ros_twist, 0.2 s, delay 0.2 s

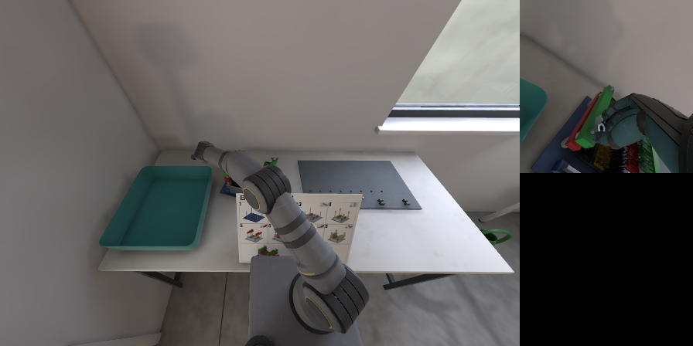R 558 315 149, 0 0 -100, 91 -42 0, 10, tips 12 28 105, 20 53 104, 6 47 105. Base. Head 0 50. Camera 17 160 748, 64 0 -77, 0 -100 0

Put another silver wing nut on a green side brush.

twist: {linear: {x: 0.000, y: 0.000, z: 0.000}, angular: {x: 0.00, y: 0.00, z: 0.00}}
gripper: {position: 0.000}
thumb: {thumb_x: 0.000, thumb_y: 0.000, thumb_z: 0.000}
index: {index_x: 0.000, index_y: 0.000, index_z: 0.000}
middle: {middle_x: 0.000, middle_y: 0.000, middle_z: 0.000}
cmd_vel: {linear: {x: 0.000, y: 0.000}, angular: {z: 0.00}}
head: {pan: 0.00, tilt: 0.00}
